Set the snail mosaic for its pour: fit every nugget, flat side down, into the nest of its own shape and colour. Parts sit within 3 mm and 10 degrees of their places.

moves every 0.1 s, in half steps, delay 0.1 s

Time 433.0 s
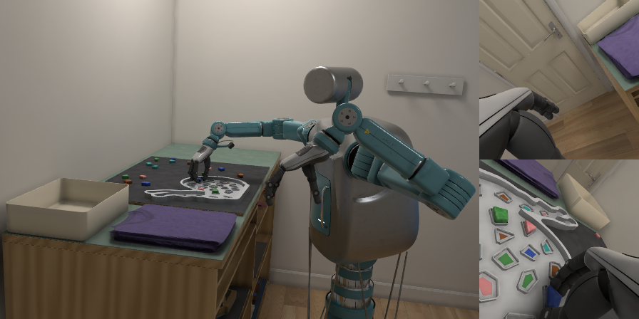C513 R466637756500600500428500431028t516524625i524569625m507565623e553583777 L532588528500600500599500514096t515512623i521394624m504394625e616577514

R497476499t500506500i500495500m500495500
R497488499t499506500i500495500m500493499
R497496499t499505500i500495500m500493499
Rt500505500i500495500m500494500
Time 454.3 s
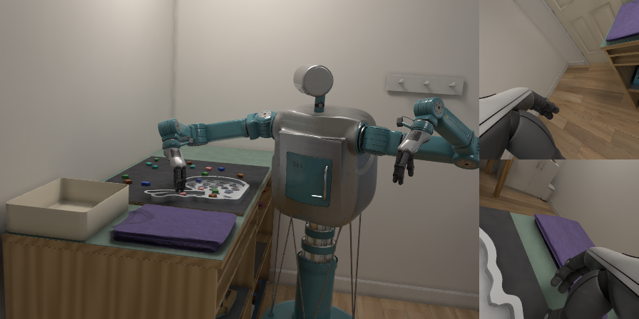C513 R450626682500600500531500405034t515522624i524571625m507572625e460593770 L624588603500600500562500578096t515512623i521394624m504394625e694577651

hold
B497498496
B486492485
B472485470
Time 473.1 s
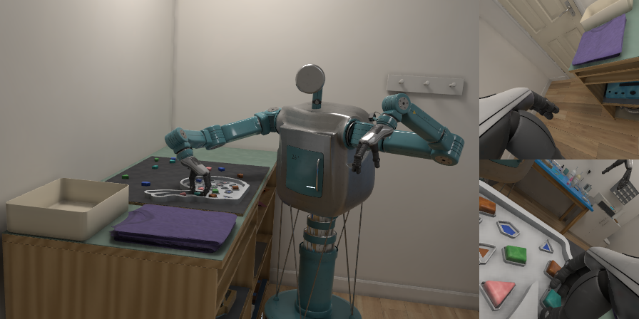C513 R469637702500600499584500445027t515524625i524567625m506563624e478596775 L603588629500600500576500565096t515512623i521394624m504394625e681577662

R502482499i500503500m500512502
R498460501502500499500m500504501
R483454511502508499500t500499500i500502500m501500500
R467462524500520500500
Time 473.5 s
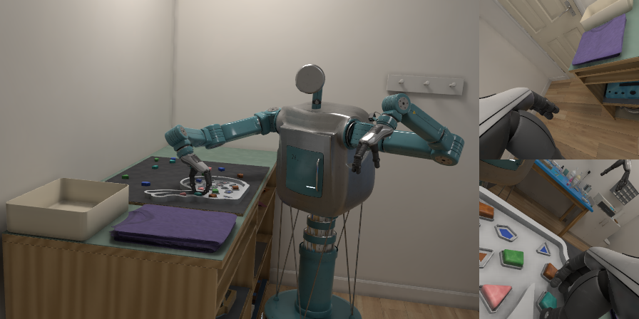C513 R468633702500600500584500445034t515523625i524570625m506574626e478594774 L603588629500600500576500565096t515512623i521394624m504394625e681577662

R441468542500536500500i500501500m500499499
R417470558500548500500
R408478565500554500500e481488573
R407488568500556500500e486490573
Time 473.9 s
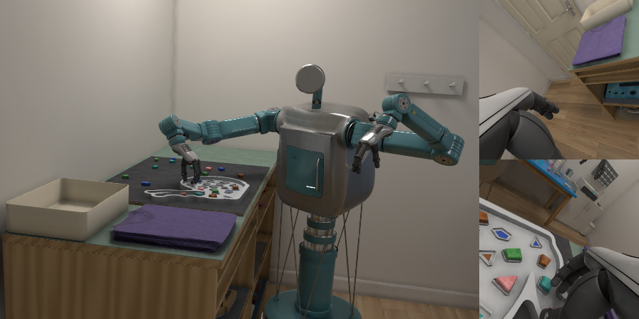C513 R456625710500600500568500426034t515523625i524571625m506572625e474591784 L603588629500600500576500565096t515512623i521394624m504394625e681577663

R405496569500558500500e489492566
R404500567500558500500
R404504567500558500500
R406508566500556500500
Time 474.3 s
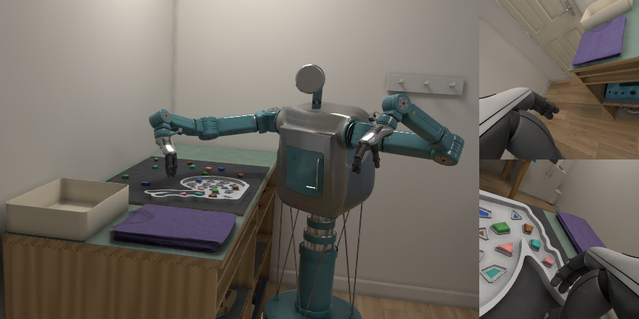C513 R435623725501600500531500405034t515523625i524571625m506572625e471589798 L603588629500600500576500565096t515512623i521394624m504394625e681577662

R408512565501554502500
R415514562501552502500
R434512547501540502500
R456510529501526502500
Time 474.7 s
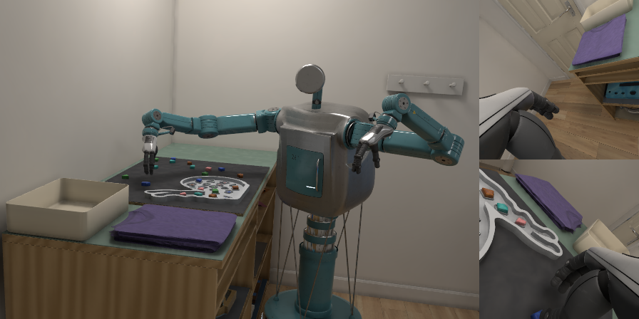C513 R415626739501600500490500401034t515523625i524571625m506572625e471588804 L603588629500600500576500565096t515512623i521394624m504394625e681577662

R480504513501512502500
hold
hold
hold
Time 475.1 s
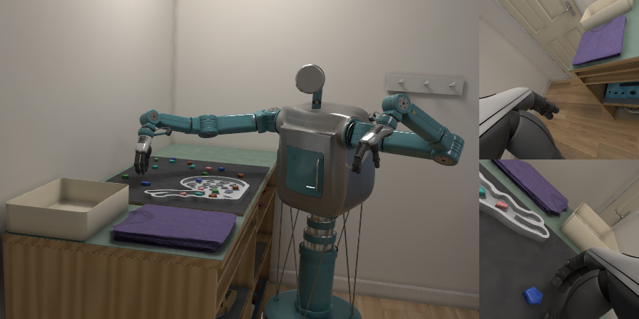C513 R409627743501600500478500402034t515523625i524571625m506572625e471588804 L603588629500600500576500565096t515512623i521394624m504394625e681577662

R510520488498502501500
R517540480498504501500
R514548484
R509546491t500504500i500497500m500498500
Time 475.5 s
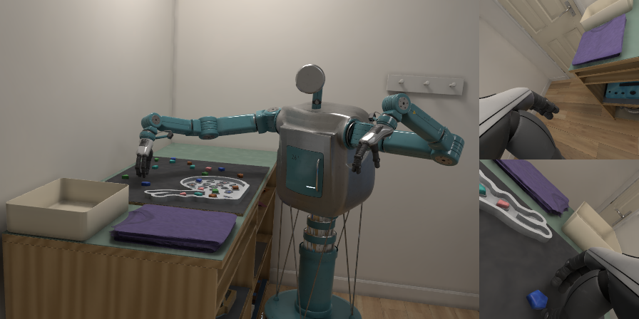C513 R411631740500600499476499403034t515523625i524571625m506572625e471591806 L603588629500600500576500565096t515512623i521394624m504394625e681577662

R504534495t500506500i500495500m500496500
R502518499t500506500i500495500m500496500
R500508500t500505500i500495500m500496500
Ri500496500m500496500
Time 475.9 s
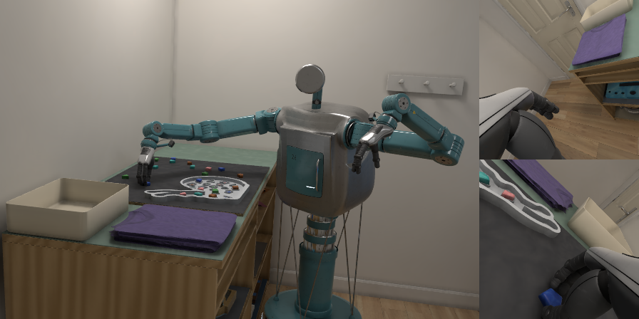C513 R412638739500600499476499403026t515527625i524567625m506569625e472595806 L603588629500600500576500565096t515512623i521394624m504394625e681577662

Rt500500499i500499500m500496500
Rt500504499i500499500m500500499
R500498500t500506498i500498499m500500499
R500482500e497484504
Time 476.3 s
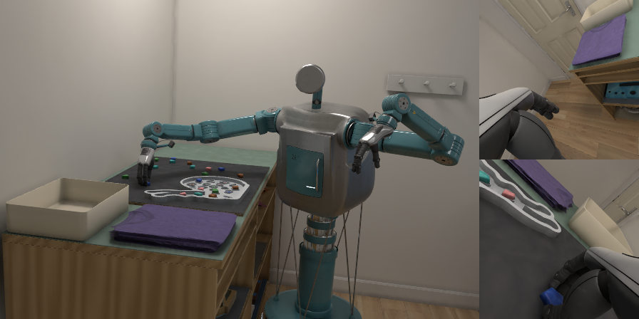C513 R412639739500600499476499403023t515528624i524565626m506566625e472595806 L603588629500600500576500565096t515512623i521394624m504394625e681577662

R502464499m500498500
R518454495502494499500i499497499
R540452491502484499500
R570452482500470500500
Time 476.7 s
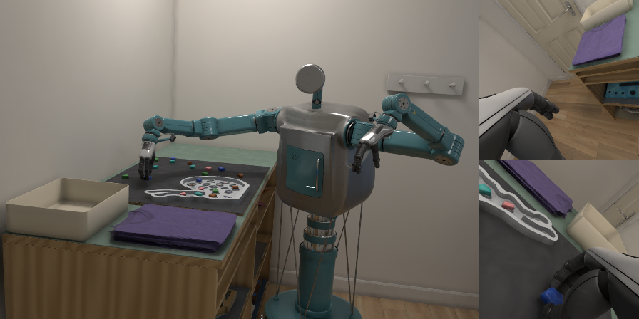C513 R415631738500600500480500402022t515530624i524565625m506567625e471591807 L603588629500600500576500565096t515512623i521394624m504394625e681577663

R594456477500460500500
R609470471500456500500
R612486472499454498500
R613494471501452497500
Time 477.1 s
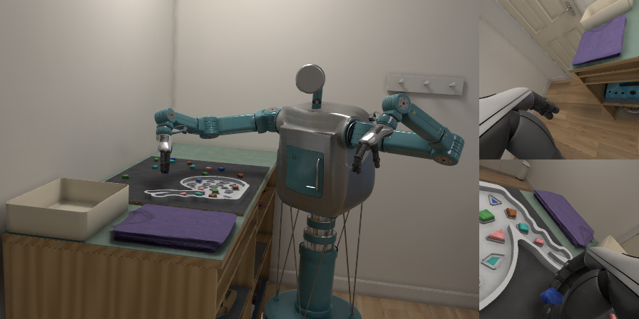C513 R436623734499600500509500400022t515530624i524565625m506567625e472591812 L603588629500600500576500565096t515512623i521394624m504394625e681577663

R613498471501452497500
R612500469501452497500e500506491
R612502469499452498500
R612506469499454498500
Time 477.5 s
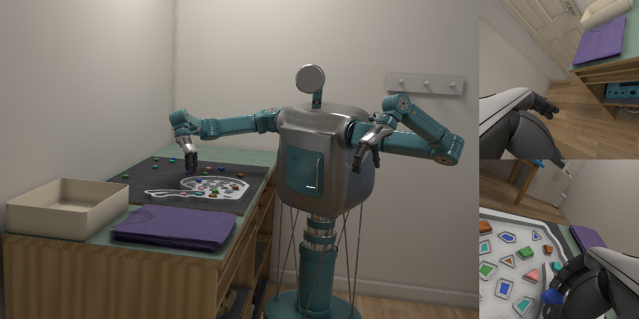C513 R460622728499600500543501410022t515530624i524565625m506567625e472593812 L603588629500600500576500565096t515512623i521394624m504394625e681577662

R613510471501454497500
R610512473502454499500
R602514475499456498500t501504500
R578512480499468498500
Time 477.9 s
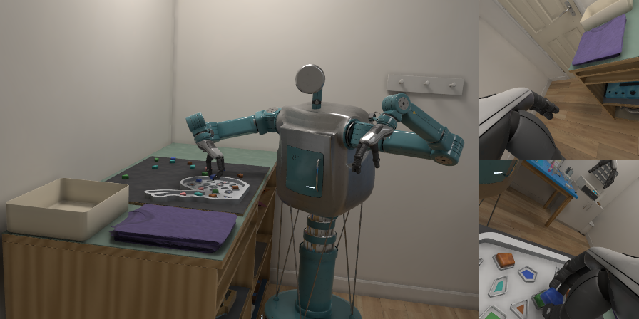C513 R484624722499600500571501429022t515530624i524565625m506567625e472596805 L603588629500600500576500565096t515512623i521394624m504394625e681577662

R549508486499480498500
R523504493500490500500
hold
hold
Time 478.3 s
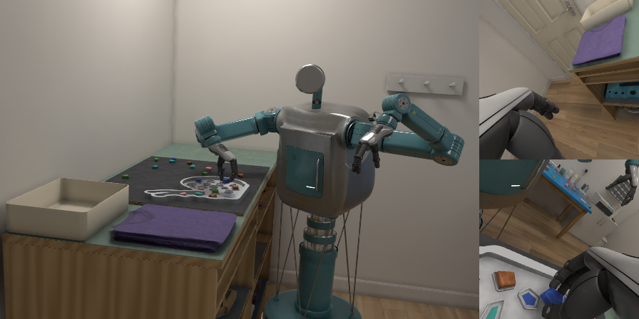C513 R493626720499600500580500440022t515529625i524565625m506567625e473599800 L603588629500600500576500565096t515512623i521394624m504394625e681577662

hold
R509520509499504498500
R518540518501508497500
R517542516
R509532509499504498500
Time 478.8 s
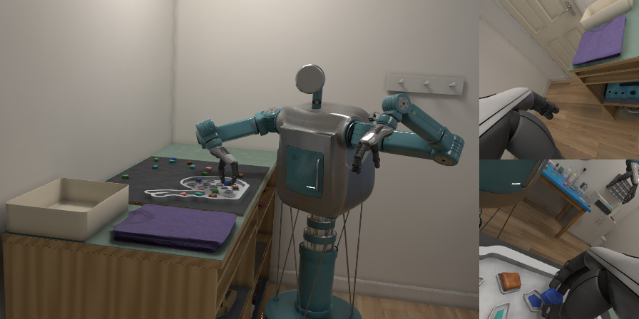C513 R495630722501600500578500437022t515529625i524565625m506567625e474601803 L603588629500600500576500565096t515512623i521394624m504394625e681577662

R504522503
R501516502500500500500
R500512500e499496503
R500510500
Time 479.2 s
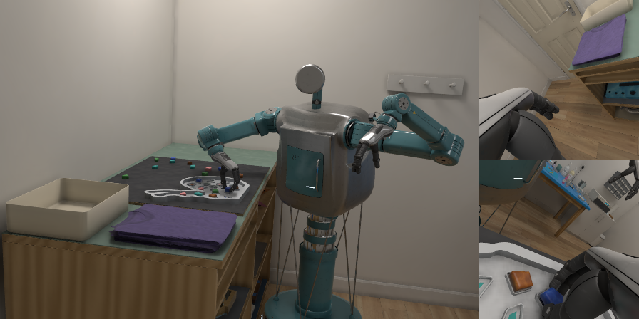C513 R496636723501600500577499436022t515529625i524565625m506567625e475603805 L603588629500600500576500565096t515512623i521394624m504394625e681577662

hold
hold
Rt501504499i500498500
Rt500501500i500499500m500499500
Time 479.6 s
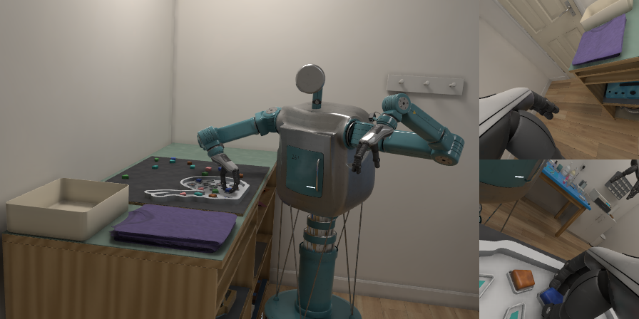C513 R497637723501600500577499436022t515529625i524565625m506566625e474603805 L603588629500600500576500565096t515512623i521394624m504394625e681577663

Rt500499500i500501500m500501500
Rt500499500i500501500m500502500
Rt500498500i500502500m500503500
Rt500497500i500503500m500503500
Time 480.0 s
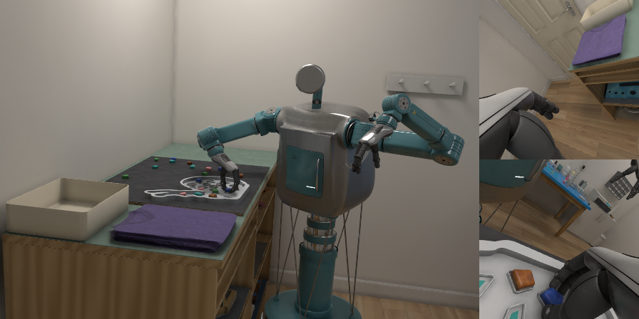C513 R497637723501600500577499436024t515528625i524566625m506567625e474603805 L603588629500600500576500565096t515512623i521394624m504394625e681577662

R500502500t500496500i500504500m500504500
Ri500504500m500502500
Rt500497500i500502500m500499500
Ri500499500
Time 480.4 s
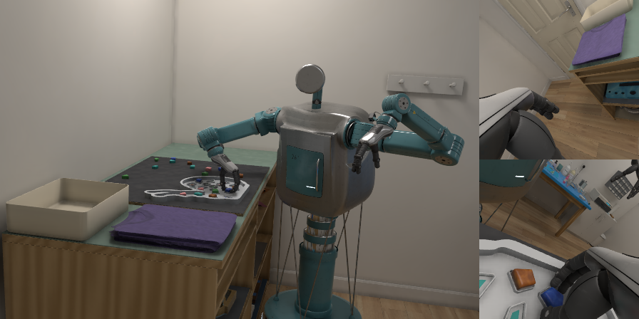C513 R496637723501600500577499436031t515525625i524570625m506571625e475603805 L603588629500600500576500565096t515512623i521394624m504394625e681577662

R500496500t500497500i500501500m500501500
R500476500499500503500
R499456503499502503500t500502499i500499500m500499500
R490456512500512500500
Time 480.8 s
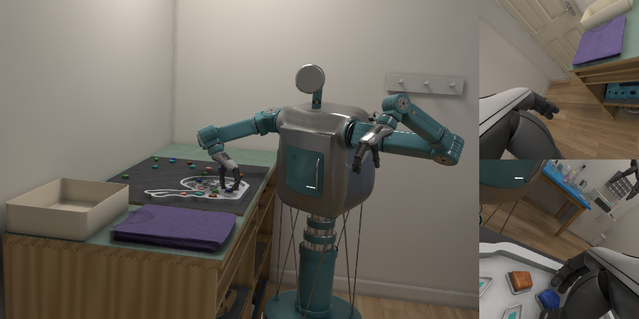C513 R496634723500600500577500436035t515522625i524571625m506571625e474602805 L603588629500600500576500565096t515512623i521394624m504394625e681577662

R476464528500528500500
R458468553500550500500t500501500
R444472576500568500500
R437480588500576500500
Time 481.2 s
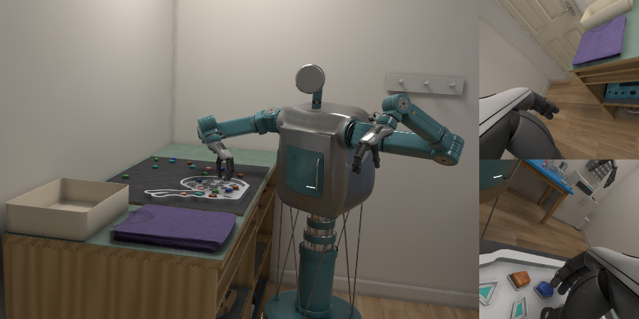C513 R489626731500600500556500417029t515524624i524569625m506569625e474597815 L603588629500600500576500565096t515512623i521394624m504394625e681577663

R437488593500578500500
R440492598500580500500
R443494603500580500500
R446496609500580500500
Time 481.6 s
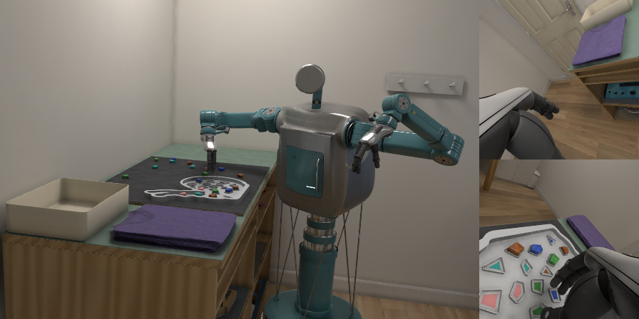C513 R476623752499600500500500400029t515525624i524569625m506569625e482587843 L603588629500600500576500565096t515512623i521394624m504394625e681577663

R448498612500580500500
R451500615500578500500e590414571
R457502619500578500500e587430552
R464502622500580500500
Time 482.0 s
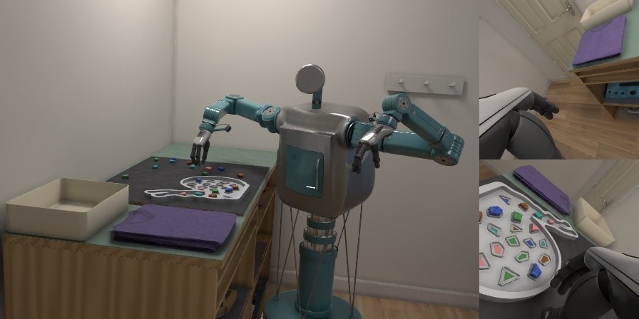C513 R464623776499600500444499417029t515525624i524569625m506569625e500568863 L603588629500600500576500565096t515512623i521394624m504394625e681577663

R470504626500580500500
R477508626502580499500
R482510626502580499500
R490510624500578500500
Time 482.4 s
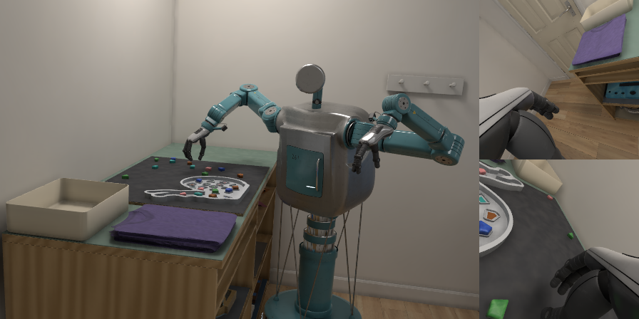C513 R458624803500600500407500464029t515525624i524569625m506569625e518556870 L603588629500600500576500565096t515512623i521394624m504394625e681577663

R497510616500574500500e548492511
R500510588502556499500
R501508555502536499500
R502504526502518499500
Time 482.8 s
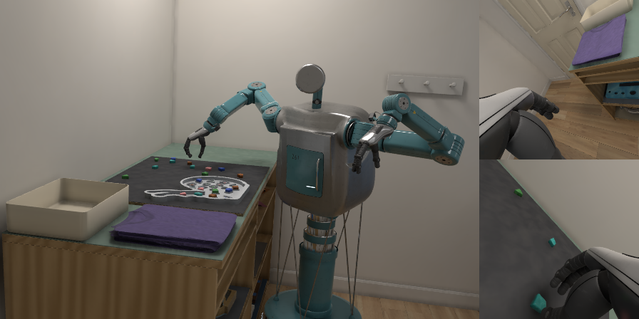C513 R457626825500600500401500510029t515525624i524569625m506569625e528553873 L603588629500600500576500565096t515512623i521394624m504394625e681577663

hold
hold
hold
R490520489500502500500
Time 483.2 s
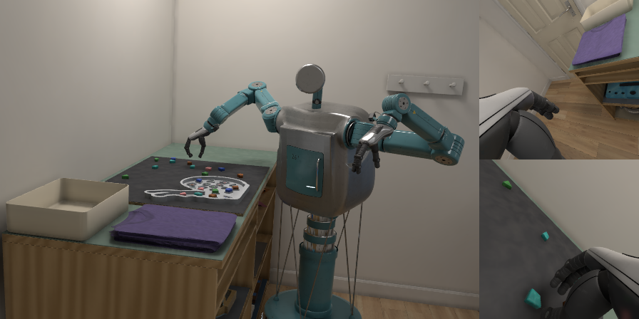C513 R457626827500600500401500515029t515525624i524569625m506569625e529552873 L603588629500600500576500565096t515512623i521394624m504394625e681577663

R484540481
R486550485500502500500
R491548491t500502500i500498500m500498500
R497534495t500504500i500495500m500496500
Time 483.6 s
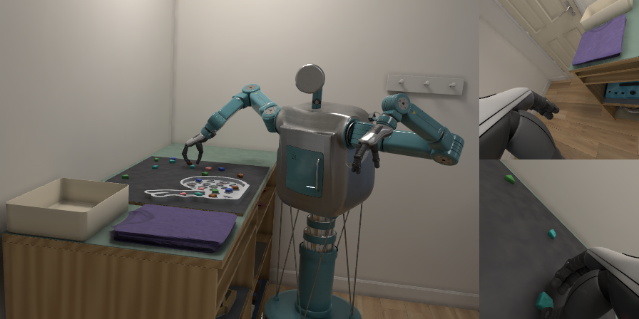C513 R454635824500600500401500517029t515525624i524569625m506569625e522556872 L603588629500600500576500565096t515512623i521394624m504394625e681577663

R499518498t500504500
Rt500504500i500495500m500496500
R500502500t500504500i500495500m500496500
Rt500504500m500496500
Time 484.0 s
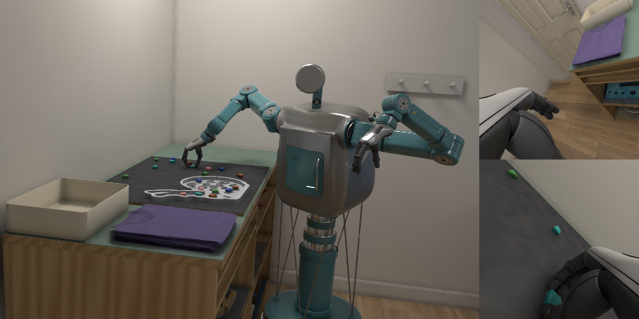C513 R454638824500600500401500517020t515529624i524564625m506564625e519558872 L603588629500600500576500565096t515512623i521394624m504394625e681577663

Rt500501500i500499500m500501500
R500498500t500504499i499499499m500500499
R500484500
R500466500500498500500t500505499i500496499m500497500
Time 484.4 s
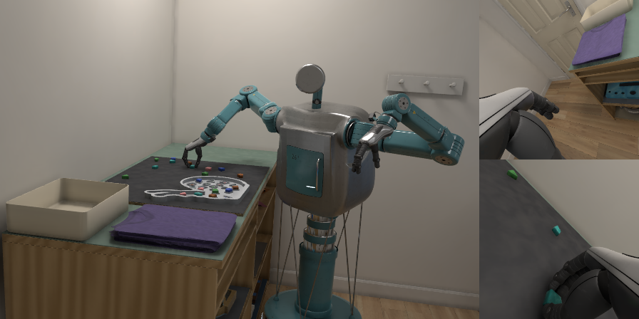C513 R454638824500600500401500517018t515530624i524563625m506564625e519558872 L603588629500600500576500565096t515512623i521394624m504394625e681577663

R501456488500488500500
R501454472500474500500
R501456454500452500500t501505499
R501462436500432500500e505490497
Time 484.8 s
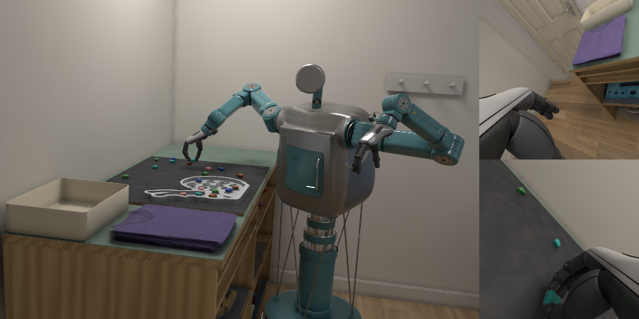C513 R454628820500600500400500503017t515530624i524562625m506563625e523555872 L603588629500600500576500565096t515512623i521394624m504394625e681577663

R501474428500424500500e491496496
R501486423497422499500e476502492
R502492425497420499500e463510490
R502494425500420500500e452526491
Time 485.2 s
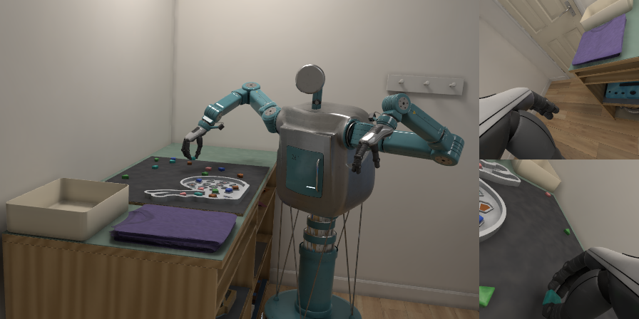C513 R455624804500600500414500448017t515530625i524562625m506562625e521553871 L603588629500600500576500565096t515512623i521394624m504394625e681577662

R502496425500422500500
R501496423498422501500
R501496423498420501500
R502498425500420500500
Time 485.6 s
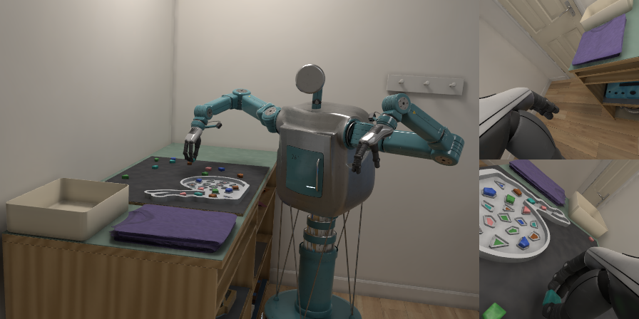C513 R456622788500600500457500410017t515530625i524562625m506562625e509561868 L603588629500600500576500565096t515512623i521394624m504394625e681577662

R502500425500420500500
R502500425500420500500
R502500425500422500500
R502502425500422500500
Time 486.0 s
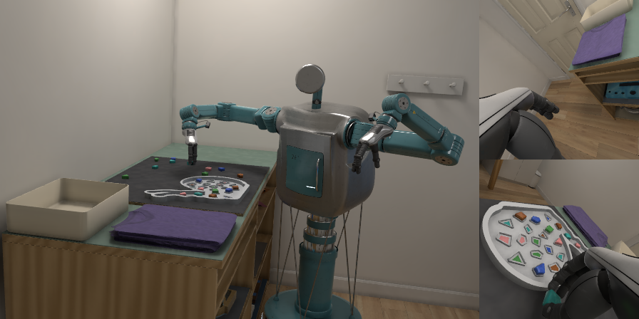C513 R456622771500600500516500401017t515530625i524562625m506562625e491576856 L603588629500600500576500565096t515512623i521394624m504394625e681577662

R502504425501422502500e432556389
R502506425501422502500e440538378
R501504423500422500500e450526368
R503506422500422500500e461516363
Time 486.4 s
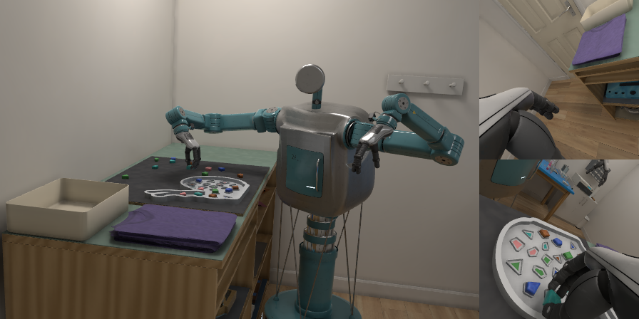C513 R457623755500600500568500427017t515530625i524562625m506562625e476589832 L603588629500600500576500565096t515512623i521394624m504394625e681577662

R504508424501422502500e474504358
R502508425501422502500e486486359
R503508427501424502500e497464362
R503510431501428502500e509454369
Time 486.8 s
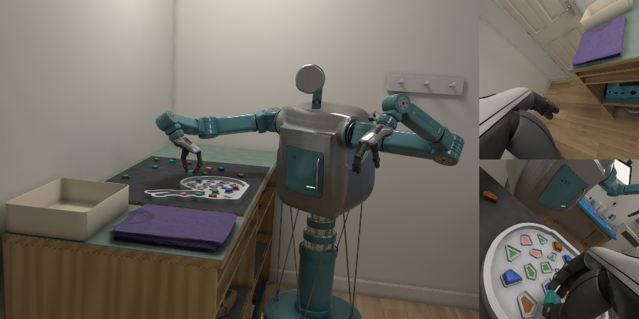C513 R458625739501600500597499477017t515530625i524562625m506562625e471589801 L603588629500600500576500565096t515512623i521394624m504394625e681577662

R502506447499446503500e513460399
R501504466499466503500e514472435
R499502485500484500500
R498502496500494500500
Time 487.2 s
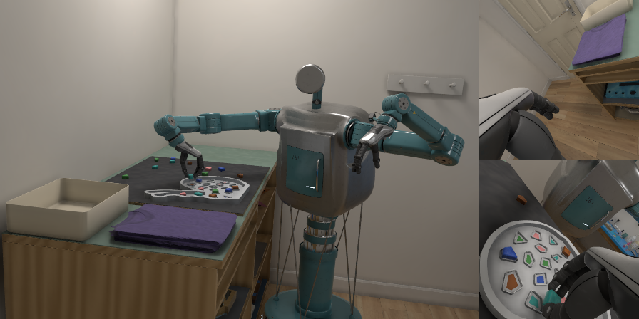C513 R459626729500600500599500513017t515530625i524562625m506562625e474581779 L603588629500600500576500565096t515512623i521394624m504394625e681577662

hold
hold
R506520508t502505499m500498499
R514540518e490512537
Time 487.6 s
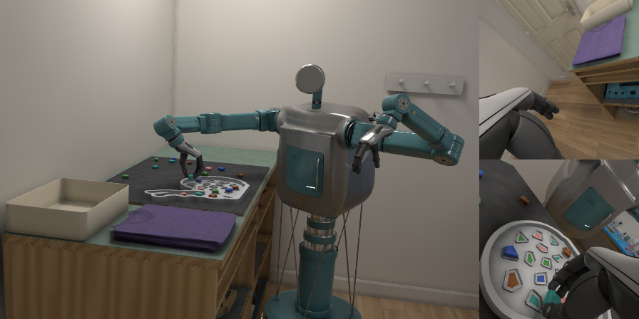C513 R459626729500600500599500514017t515530625i524562625m506562625e474581777 L603588629500600500576500565096t515512623i521394624m504394625e681577662

R511542517
R505532511
R504524503
R500516500
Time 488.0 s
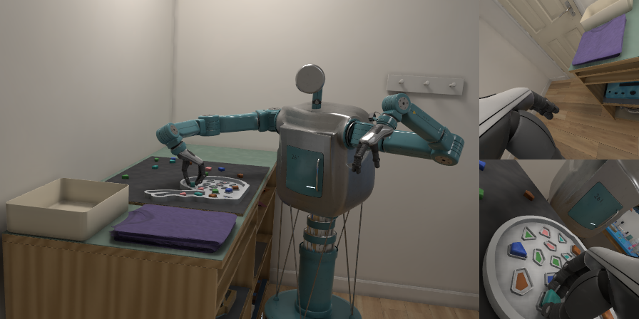C513 R461635732500600500599500514017t516530625i524562625m506562625e473584783 L603588629500600500576500565096t515512623i521394624m504394625e681577663

R500512500
R500510500
R500506500
hold
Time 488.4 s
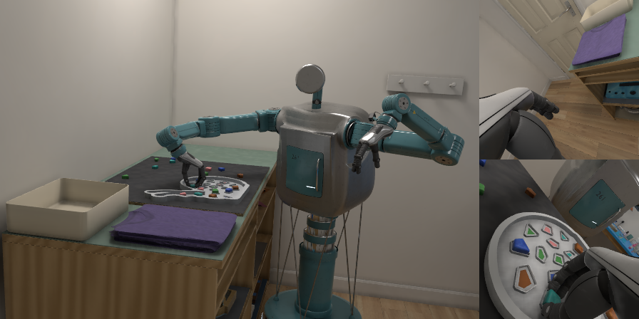C513 R461637732500600500599500514017t516530625i524562625m506562625e473585783 L603588629500600500576500565096t515512623i521394624m504394625e681577662

hold
Rt500503500i499498500m500499500
Rt500499500i500499500m500499500
Ri500501500m500501500
Rt500498500i500502500m500502500
Rt500498500i500503500m500503500
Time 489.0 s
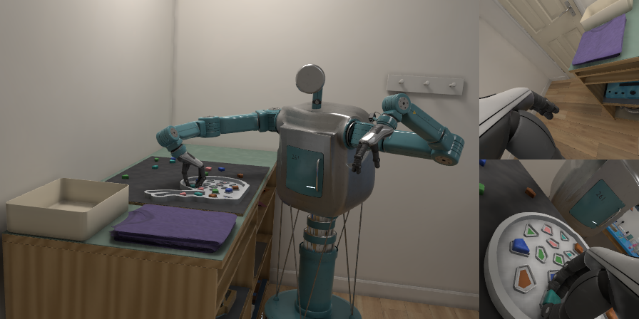C513 R461637732500600500599500514019t516529625i524563626m506562625e473585783 L603588629500600500576500565096t515512623i521394624m504394625e681577663

Rt500497500i500504500m500504500
Rt500496500i500504500
Rt500496500
Rt500499500
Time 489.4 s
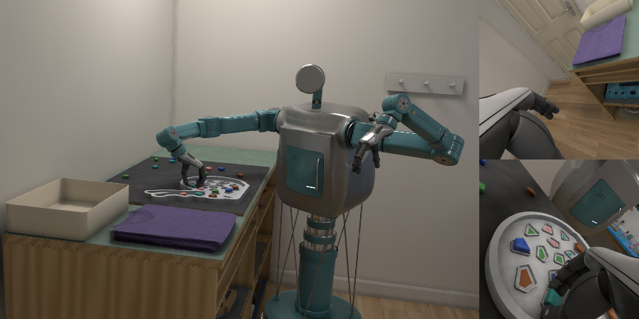C513 R460637732500600500599500514025t516525625i524566625m506566625e473585783 L603588629500600500576500565096t515512623i521394624m504394625e681577662

Ri501503500
R502488499t500499500i500506500m500502500
R502466499i500507500m500503500
R499454512498504501500
R495458530500510500500i499500500
